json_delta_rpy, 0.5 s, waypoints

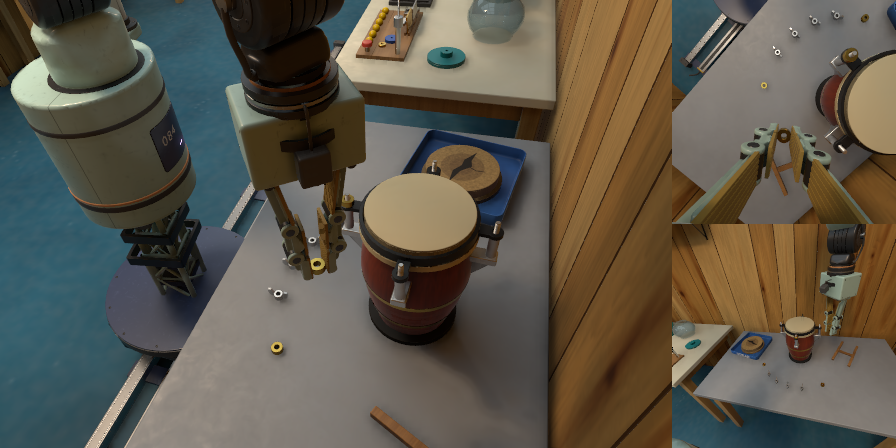R 569 -471 988, 0 -1 -100, 90 45 0, 19. Base. Camera 678 -870 1470, -13 68 -72, 99 13 -7

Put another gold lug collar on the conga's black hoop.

{"arm": {"position": {"x": 189.1, "y": 79.2, "z": 13.9}, "rotation": {"roll": 0.3, "pitch": -0.4, "yaw": 36.1}, "grip": 0.07}, "base": {"forward": 0.0, "left": 0.1, "turn_left": 0.0}}
